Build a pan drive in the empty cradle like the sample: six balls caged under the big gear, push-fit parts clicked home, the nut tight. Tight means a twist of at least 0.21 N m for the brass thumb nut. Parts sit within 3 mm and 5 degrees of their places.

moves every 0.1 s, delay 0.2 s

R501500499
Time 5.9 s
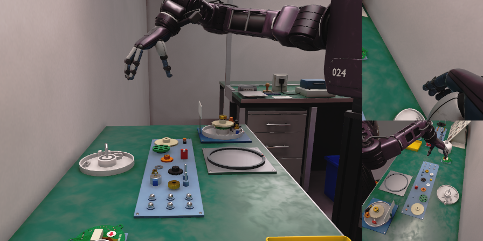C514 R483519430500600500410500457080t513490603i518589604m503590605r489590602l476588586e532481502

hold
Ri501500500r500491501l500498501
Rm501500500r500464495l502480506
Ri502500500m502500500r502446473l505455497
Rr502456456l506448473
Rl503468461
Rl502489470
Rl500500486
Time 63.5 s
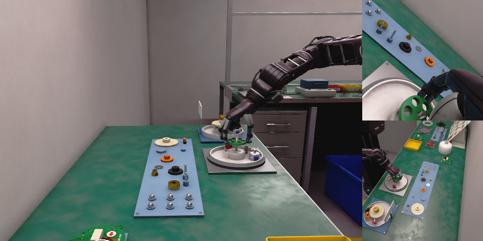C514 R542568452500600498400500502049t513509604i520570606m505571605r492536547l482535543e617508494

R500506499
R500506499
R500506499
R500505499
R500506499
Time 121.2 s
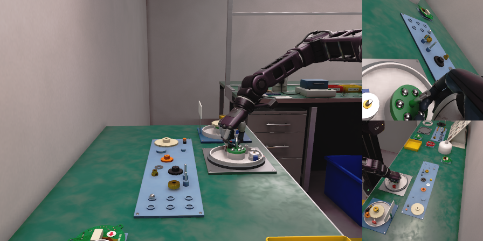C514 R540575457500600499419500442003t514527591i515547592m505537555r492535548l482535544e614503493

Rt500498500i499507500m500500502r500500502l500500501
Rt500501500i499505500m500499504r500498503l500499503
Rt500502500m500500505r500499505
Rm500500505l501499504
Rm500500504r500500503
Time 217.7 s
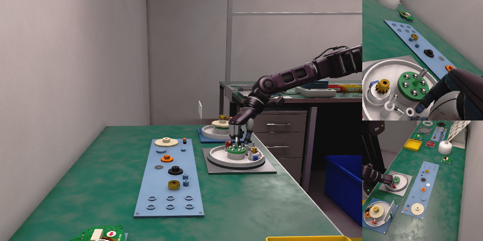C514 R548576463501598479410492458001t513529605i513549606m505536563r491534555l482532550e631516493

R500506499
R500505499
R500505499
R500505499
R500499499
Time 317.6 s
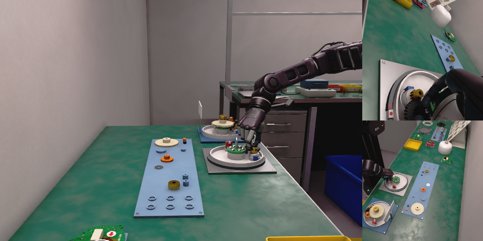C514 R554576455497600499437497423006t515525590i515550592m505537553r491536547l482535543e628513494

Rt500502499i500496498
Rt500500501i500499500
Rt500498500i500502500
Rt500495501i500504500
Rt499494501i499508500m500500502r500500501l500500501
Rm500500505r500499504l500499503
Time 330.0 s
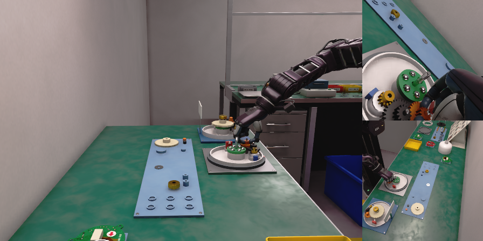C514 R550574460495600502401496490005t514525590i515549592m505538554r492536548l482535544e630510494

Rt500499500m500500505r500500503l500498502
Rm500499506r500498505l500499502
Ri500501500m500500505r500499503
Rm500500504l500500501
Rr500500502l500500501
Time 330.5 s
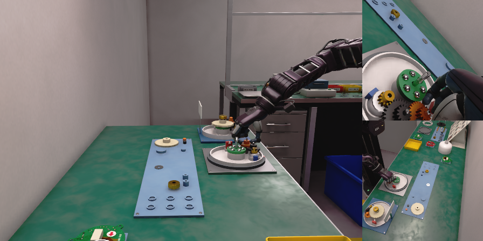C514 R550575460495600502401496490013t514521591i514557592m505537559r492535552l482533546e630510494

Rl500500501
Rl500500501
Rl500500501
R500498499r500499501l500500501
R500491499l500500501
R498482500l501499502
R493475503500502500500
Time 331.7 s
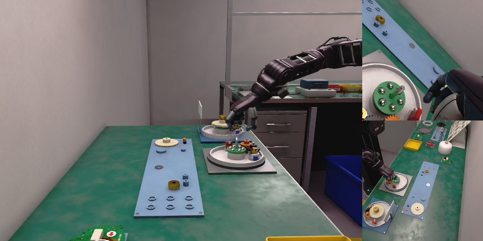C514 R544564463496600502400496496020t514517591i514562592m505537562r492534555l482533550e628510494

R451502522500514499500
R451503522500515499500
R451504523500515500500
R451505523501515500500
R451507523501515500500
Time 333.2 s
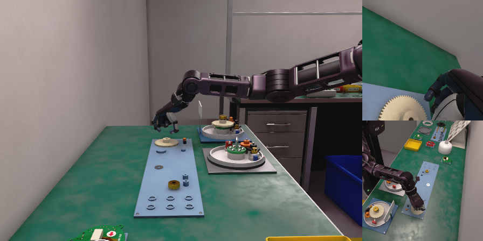C514 R488574490500600499415500552023t513515591i514564592m505537562r492534555l482533550e575532469

hold
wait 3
R501498499
hold
hold
hold
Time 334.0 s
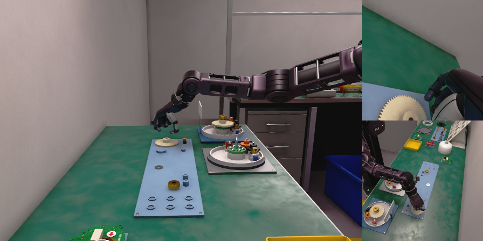C514 R488574490500600500415500552023t513515591i514564592m505537562r492534555l482533550e575532469

R502506498
R503513498
R503516498
R501514498
R501511498
R501507499
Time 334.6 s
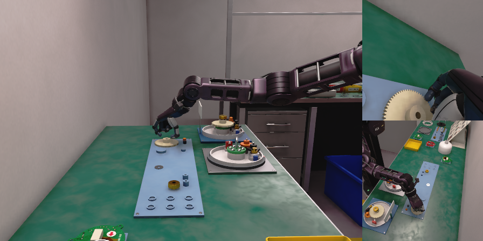C514 R489579490500600500415500552023t513515591i514564592m505537562r492534555l482533550e576534469

hold
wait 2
Rt501505500i501495500
hold
Ri501495500
Rt500503500i500495500
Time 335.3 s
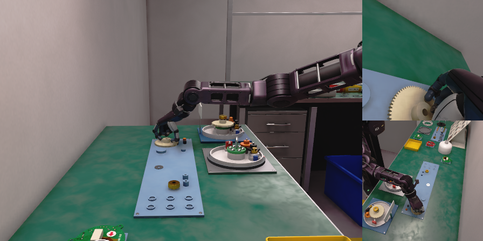C514 R489582490500600500415500552022t513516591i514563592m505537562r492534555l482533550e576535468

Ri500495500
Rt500502500i500495500
Rt500498499i500499499
Rt500501499i500497498m500500499r500500499l500500499
Rt500505498i501495497m500500497r500500498l500500498
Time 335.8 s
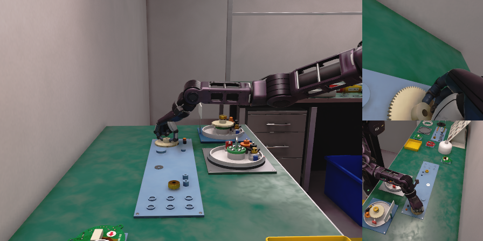C514 R489582490500600500415500552013t514520591i514556592m505537562r492534555l482533550e576535468

Rt501507498i501493497r500500497l501500498
Rm500500497l501500498
Rt501506498i501493498m500500497r500500498l501500498
Rt500503499i501495499r500500498l500500498
Rm500500497r500500498l500500498
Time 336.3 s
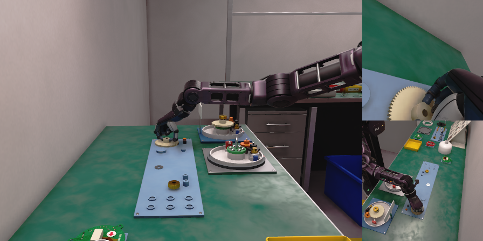C514 R489582490500600500415500552012t514521591i514555591m505537559r492534553l483533548e576535468

Rr500500498l500500498
R501498499m500500498l500501499
R501491498500499500500
R504483496500496500500e505492510
R512473491500491500500r499501499l500501499
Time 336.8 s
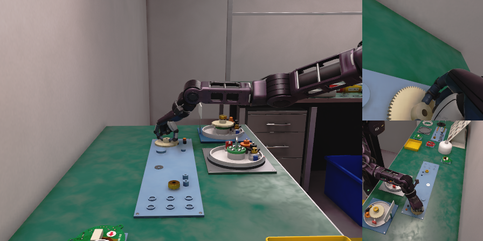C514 R489581490500600500415500552012t514521591i515555592m505537555r492533550l482533545e576535468

R522468485500487500500
R532469477500484500500t500504498
R539475471500483500500t500505498i501493497m500501499r500501499l500500499
R544481468500482499500
R546485468500482499500t500506497i501492496r500501499l500501499
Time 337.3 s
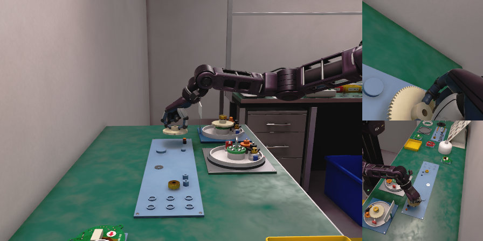C514 R498568483500600500406500535012t515522591i515555592m505537555r491534549l482534544e586532477

R546488467499482499500t500507497i501491496m500500499r500501499
R546491466499482500500t500508497r500501499
R546493466499482500500i502490496r500501499
R546495467500482499500
R544498469500483499500
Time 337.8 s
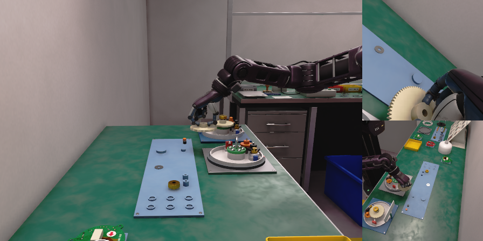C514 R521562467500600501400499505012t514522591i514555592m505538553r492536548l482535543e605528488

R540500471499484499500
R530502477499488499500
R520503484499492500500
R510503492499495500500t500507497i501492496
Rt500504498i500494497
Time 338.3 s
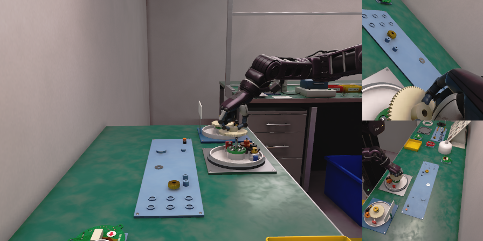C514 R540562454500600501402500480012t514521591i515555592m505538553r492536547l482535543e619520492

R500500499t500503498i500495498
Rm500500501r500500501l501499500
Rl501499501
Rr500499501
hold
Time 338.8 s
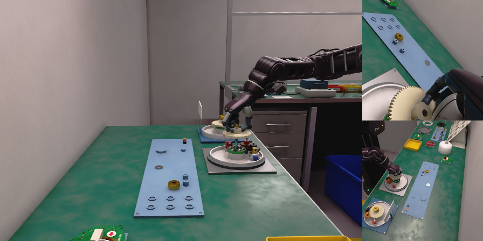C514 R541563453500600500403500477012t514522591i514555592m505538553r492536548l482535543e621519493

R499500499
hold
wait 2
R501500499502500501500
R501500500503500502500
R502501500504500502500
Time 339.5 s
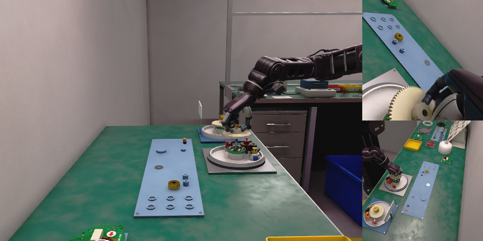C514 R541563453500600500403500477012t514522591i514555592m505538554r492535549l482534544e621519493

hold
R501502499
R500503499
R500505499
R500505499
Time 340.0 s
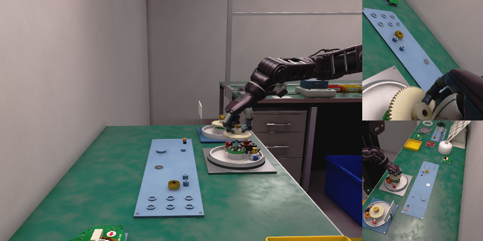C514 R542564453498600504403499477012t514522591i514555592m505538554r492535549l482534544e622519493

R500505499
R500505499
R500506499
R500506499
R500505499
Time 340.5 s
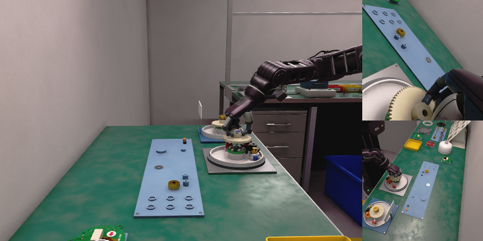C514 R541566453498600504403499477012t514522591i514555592m505538554r492535549l482534544e622520493

R500505499
R500505499
R500505499
R500505499
R500505499
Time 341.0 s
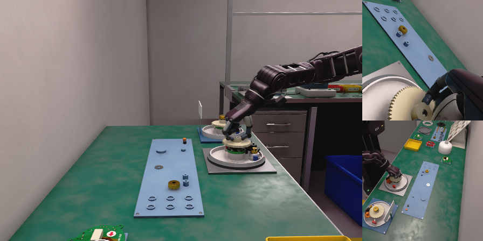C514 R541569453498600504403499477012t514522591i514555592m505538554r492535549l482534544e622521492

R500505499
R500505499
R500504499
R500502499
hold
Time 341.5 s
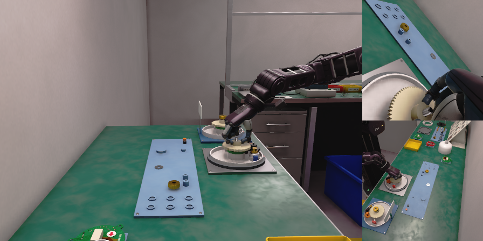C514 R541572453498600504403499477012t514522591i514555592m505538554r492535549l482534544e622522492

Ri501494497
R500500499t499504498i501493496r500501499l500500499
Rt500505498i502492496m500500499
hold
hold
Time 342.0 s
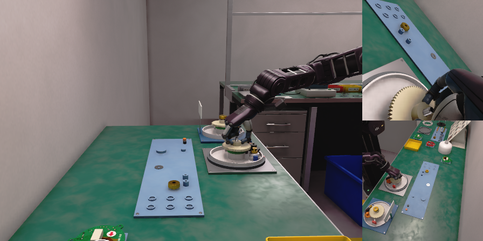C514 R541572453498600504403499477012t514522591i514555592m505538554r492536548l482534544e622522492

Rr500500499l500501500
hold
hold
Rt500502499i500496498
Rt500500499i500499500l500499500
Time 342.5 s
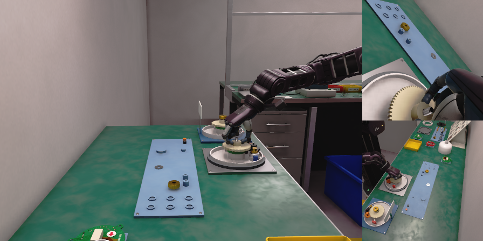C514 R541572453498600504403499477012t514522591i515555592m505538553r492536547l482535543e622522492

Rt500498500i500502500
Rt499495500i500504500
Ri500505500
Rm500500501r500500501l501500501
Ri499502500m500499505r500497503l501498502
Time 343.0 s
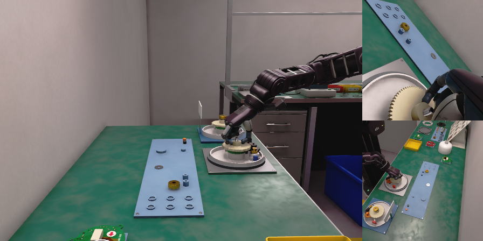C514 R541572453498600504403499477017t513518591i515558592m505538553r492536547l481534543e622522492

Rt501501500m500500505r500498505l501499504
Rm500500505r500499503l500499503
Rr500500502l500500502
Rm500500503r500500502l500500501
Rm500500504l500500501
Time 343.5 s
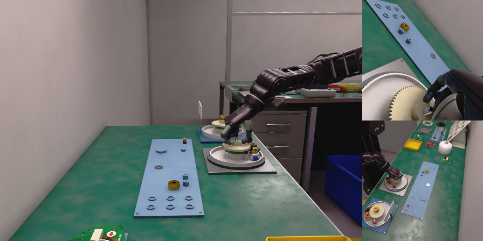C514 R541572453498600504403499477019t514518591i514561592m505537558r492534551l482533547e622522492

Rr500500502l500500501
R500499499m500500504l500500501
R500493499m500500504r500500501l500500501
R498485498m500500504r500500501
R490478496m500500501l500500501
R481477494m500500499r500500501
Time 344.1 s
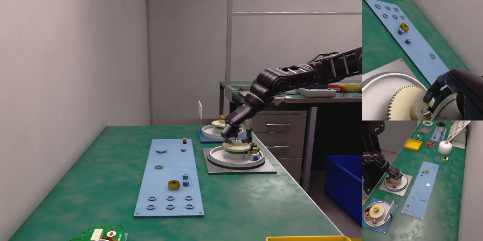C514 R542571453498600504403499477018t514518591i514561592m505537562r492534554l482533548e622522492

R466484490499500500500l501500501
R454494487499500499500
R447501485499500499500
R446503485
R448505485
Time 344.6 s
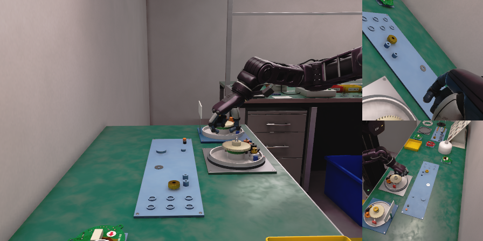C514 R529563450499600503403499477018t514518591i514561592m505537563r492534555l482533550e609529488

R448507485500500500500
R448510486499500500500
R449513486
R454518487
R462521489500501501500
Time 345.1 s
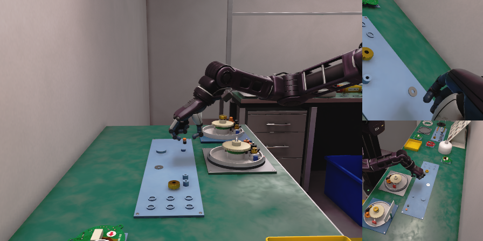C514 R502566443501600501403501477018t514518591i514561592m505537562r492534555l483533550e585536474

R474522493
R487520497
R496513499500500501500
hold
hold
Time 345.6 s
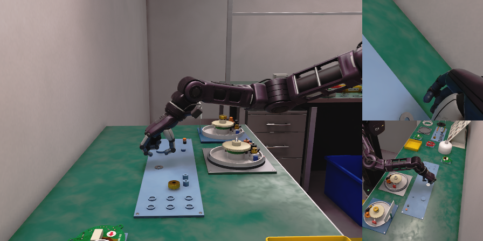C514 R486576438501600500403501477018t514518591i514561592m505537562r492534555l483533550e572538462

hold
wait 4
R502505499
R503511499
R502515499
R501513499
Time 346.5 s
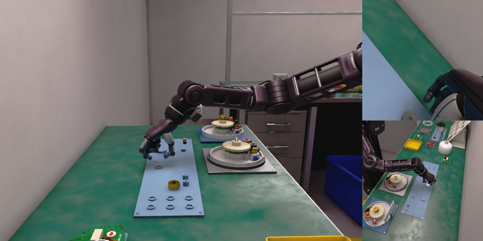C514 R486578438500600500403500477018t514518591i514561592m505537562r492534555l483533550e572539461

R501510499
R501506499
hold
hold
Rt500504500i500496500
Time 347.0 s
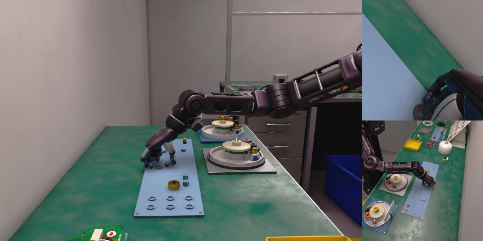C514 R486584438500600500403500477018t514518591i514561592m505537562r492534555l483533550e573542460

Rt500503499i500497499m500500499
Rt500503499i500497499m500500497r500500498l500500498
R500500499t500502499i500498499
Rm500500497r500500497l500500498
Rt500501500i500498500m500500497l500500498
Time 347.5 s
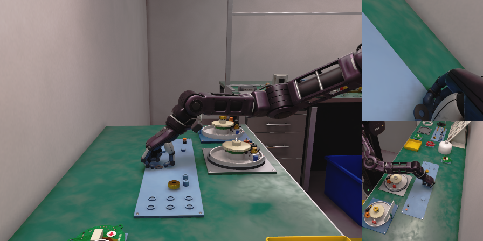C514 R486584438500600500403500477013t514521590i514558591m505537561r492534554l482533549e573542460

Rt500502500r500500498
Ri500498500r500501498l500501499
Rt500503501i500497501m500500505r500500504l500500504
Rt500499501i500500501
Rt500502499i500498499m500500503r500500502l500500502
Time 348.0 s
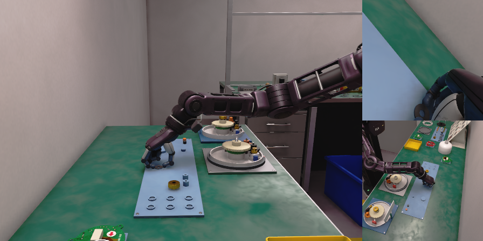C514 R486584438500600500403500477010t514523590i514556591m505537557r492534551l482533546e573542460

Rm500500498r499501498l500500498
Rt501503499i501497499r500500497
Rm500500497
Rm500500497r500500498l500501498
Rt500503499i500497499
